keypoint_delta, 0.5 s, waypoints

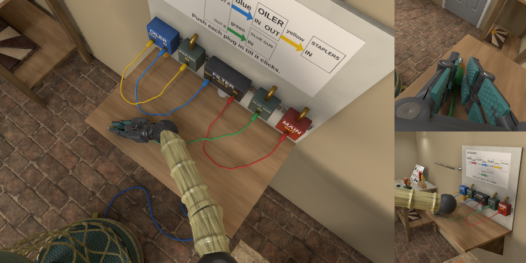R -277 1019 347, -84 50 22, 25 0 97, 15. Camera 1851, 2 95 31, 100 -3 0

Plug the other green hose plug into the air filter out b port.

R552382450554506614565506574
